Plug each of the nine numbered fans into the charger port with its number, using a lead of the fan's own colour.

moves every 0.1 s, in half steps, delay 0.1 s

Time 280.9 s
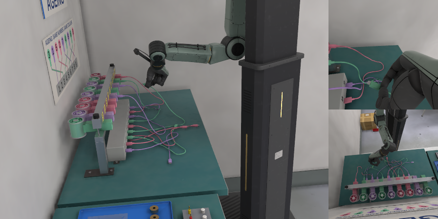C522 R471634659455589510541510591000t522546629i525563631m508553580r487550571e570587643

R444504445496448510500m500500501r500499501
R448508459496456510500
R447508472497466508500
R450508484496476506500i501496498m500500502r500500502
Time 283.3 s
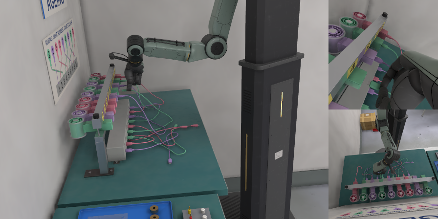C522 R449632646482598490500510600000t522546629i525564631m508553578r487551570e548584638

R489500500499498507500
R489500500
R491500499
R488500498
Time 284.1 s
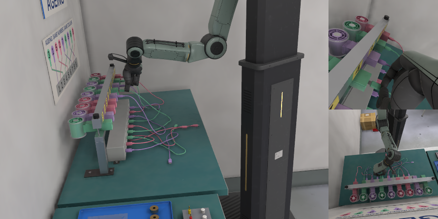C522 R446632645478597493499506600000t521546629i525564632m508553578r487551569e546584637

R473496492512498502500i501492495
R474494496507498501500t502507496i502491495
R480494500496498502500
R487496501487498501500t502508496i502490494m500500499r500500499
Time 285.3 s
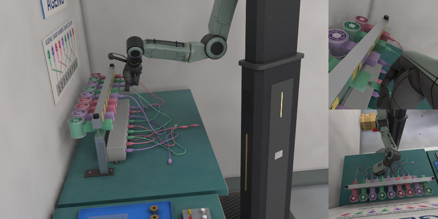C522 R446632646478597492499508600000t521547628i525565632m508554577r487551568e547584638

R502498499
R506500500
R511502500t502506497i502491495m500500499r500500499
R511504500500500511500t501504498i501493496
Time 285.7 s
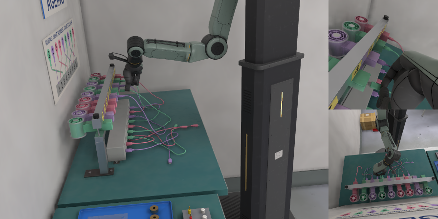C522 R447632645477597492499508600000t521547628i525565632m508554576r487551568e548584638

R511508500499502522500t501503499i501494497r499500500
R511512500499502529500t501504498m500500501r500500501
R509512501499502529500
R506514500497502529500i501494496
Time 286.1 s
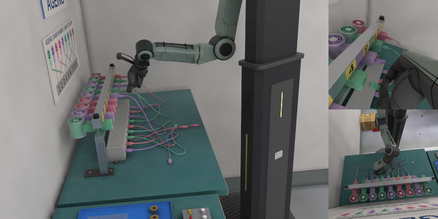C522 R448634645462592492498509600000t521546629i525564632m508554576r486551568e557586639

R504512500496504528500t501504498
R503506501498502516500
Ri501495497
R500500500501500502500
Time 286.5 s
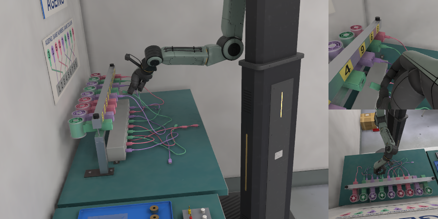C522 R449635645448585490499510599000t521546629i525564632m508554577r487552568e565587641

hold
Rm500500501r500500501
R500500500499500498500
R498496501493500490500
R496492502490500481500
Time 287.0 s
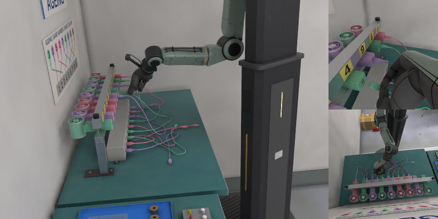C522 R449635645448585491499510599000t521546629i525564632m508554577r487551569e566587641

R496490502488500477500i501494496
R496490500485500476500i501495497
R498492501485500476500i501494496
R496490502487500475500
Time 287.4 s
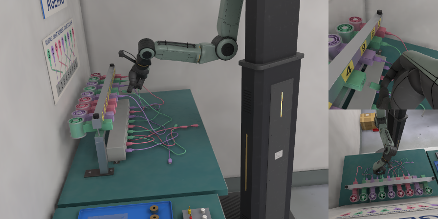C522 R448634645462591483501519598000t521546629i525564632m508554577r487552569e558586641

R496490502487500475500i501495497m500500499r500500499
R494490502486500478500i501494496
R492494501492500486500i501495497
R492498501
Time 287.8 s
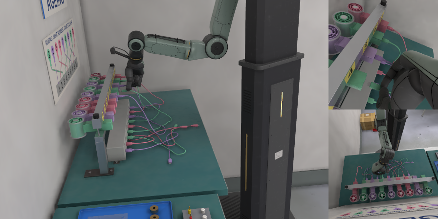C522 R448632645479594473505529596000t521546629i525564632m508554577r487552568e548584640

R493500499m500500501
R493500499r500500501
R491500499
R487500499
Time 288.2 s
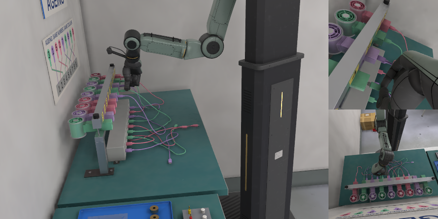C522 R447632645481594472506529595000t521546629i525564632m508554577r487552568e544583640

R484498498504500500500i501494497
R483498496509500501500t502505498i502493496m500500499r500500499
R480498493512500502500t502506497
R477496492514500503500i502491495
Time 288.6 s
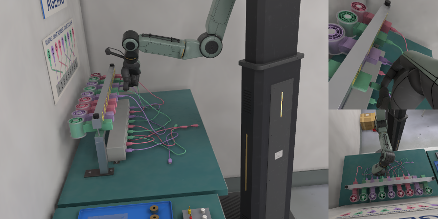C522 R446632645482595476506526596000t521547629i525564632m508554577r487552569e543583640

R482496494512500502500t501507496i501490494m500500499
R483496496508498503500t501508496
R491498499499498503500t502508496r500500499
R496498502489500500500
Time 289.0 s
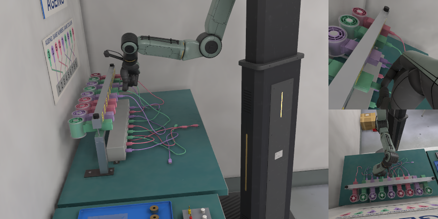C522 R445632645481597483506518598000t521547628i525565632m508554576r487551568e542582638

R499498503487500499500
R502500504489498500500
hold
R501500502498500501500t502507497
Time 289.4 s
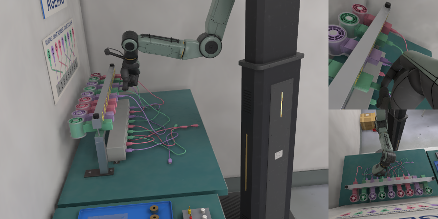C522 R445632645481595475506526596000t521547629i525564632m508554576r487551567e543583640

Rt501504498i501493496
Ri501494496r500500501
Rm500500501
Rt501504498
Rr500500501
hold
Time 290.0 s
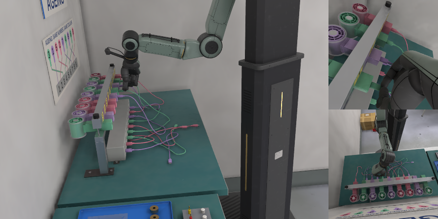C522 R445632645481595475506527596000t521546629i525564632m508554577r487551568e543583640

hold
Rt501503499i501496497m500500502r500499501
Rt501497499i500503498m500499506r500498505
Rt501491502i499511499m500497507r500497508
R501500502t500489500i498513499m500499506r500498510
Rt500490501
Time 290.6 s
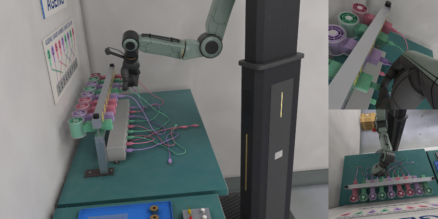C522 R445632645481595475506527596000t522544628i525567630m508552582r487549573e543583640

Rm500501506
Rt500498500
Rt500501500
R502496499t500501500
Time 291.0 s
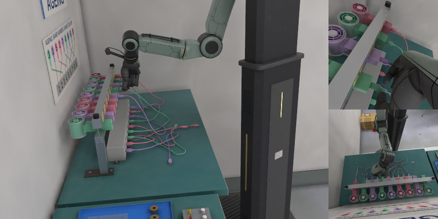C522 R445632645481595475506527596011t522534629i523577631m508552588r487548580e543583640

R504488500
R515478500
R528472499
R542478496500498500500
